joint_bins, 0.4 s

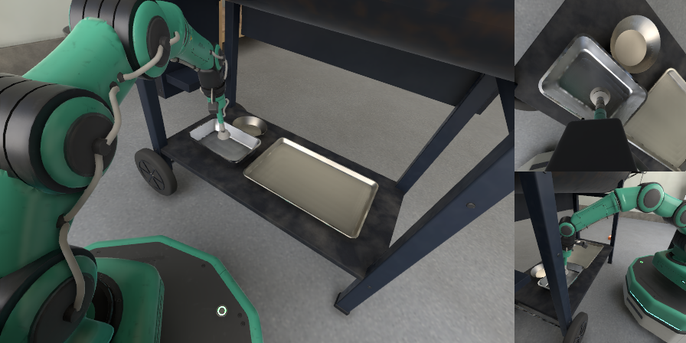R joints 21 44 17 58 -9 52 -16, 614 -247 275, 12 -17 -98, -1 -98 17, 40. Torso joints 61. Camera -49 -187 770, 68 -20 -70, -18 -98 11

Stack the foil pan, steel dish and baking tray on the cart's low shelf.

128 139 130 123 127 120 130 255 128
